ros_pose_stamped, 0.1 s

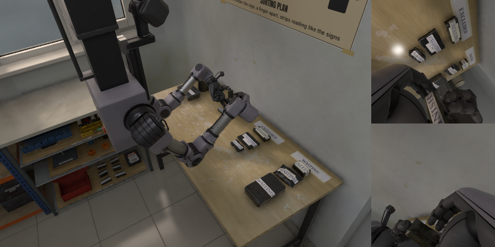R 561 -7 259, -21 93 -30, 97 17 -16, 42, tips 15 18 124, 23 75 125, 5 75 125, -12 42 62, -27 39 56. L 557 7 256, 4 -94 33, 10 33 94, 71, tips 15 -6 124, 25 -92 125, 5 -92 125, -12 -42 56, -28 -39 51. Base. Camera -115 -904 1075, 30 69 -66, 88 -47 -9
right_pose: {position: {x: 0.5615, y: -0.0070, z: 0.2592}, orientation: {x: -0.555, y: -0.585, z: -0.329, w: 0.492}}
right_gripper: {position: 0.0419}
right_thumb: {thumb_x: 0.0146, thumb_y: 0.0182, thumb_z: 0.1245}
right_index: {index_x: 0.0230, index_y: 0.0750, index_z: 0.1251}
right_middle: {middle_x: 0.0050, middle_y: 0.0752, middle_z: 0.1250}
right_ring: {ring_x: -0.0115, ring_y: 0.0416, ring_z: 0.0616}
right_little: {little_x: -0.0274, little_y: 0.0390, little_z: 0.0558}
left_pose: {position: {x: 0.5573, y: 0.0070, z: 0.2557}, orientation: {x: 0.576, y: 0.044, z: -0.028, w: 0.816}}
left_gripper: {position: 0.0709}
left_thumb: {thumb_x: 0.0151, thumb_y: -0.0062, thumb_z: 0.1244}
left_index: {index_x: 0.0246, index_y: -0.0921, index_z: 0.1255}
left_middle: {middle_x: 0.0050, middle_y: -0.0920, middle_z: 0.1252}
left_ring: {ring_x: -0.0117, ring_y: -0.0424, ring_z: 0.0558}
left_little: {little_x: -0.0276, little_y: -0.0394, little_z: 0.0510}
base: {forward: 0.0000, left: 0.0000, turn_left: 0.000}

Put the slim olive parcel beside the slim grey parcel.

right_pose: {position: {x: 0.5619, y: -0.0079, z: 0.2592}, orientation: {x: -0.555, y: -0.585, z: -0.329, w: 0.492}}
right_gripper: {position: 0.0425}
right_thumb: {thumb_x: 0.0147, thumb_y: 0.0178, thumb_z: 0.1245}
right_index: {index_x: 0.0234, index_y: 0.0750, index_z: 0.1251}
right_ring: {ring_x: -0.0116, ring_y: 0.0409, ring_z: 0.0652}
right_little: {little_x: -0.0276, little_y: 0.0385, little_z: 0.0580}
left_pose: {position: {x: 0.5572, y: 0.0070, z: 0.2558}, orientation: {x: 0.576, y: 0.044, z: -0.028, w: 0.816}}
left_gripper: {position: 0.0563}
left_thumb: {thumb_x: 0.0162, thumb_y: -0.0207, thumb_z: 0.1244}
left_index: {index_x: 0.0247, index_y: -0.0859, index_z: 0.1259}
left_middle: {middle_x: 0.0050, middle_y: -0.0837, middle_z: 0.1246}
left_ring: {ring_x: -0.0116, ring_y: -0.0421, ring_z: 0.0563}
left_little: {little_x: -0.0272, little_y: -0.0388, little_z: 0.0518}
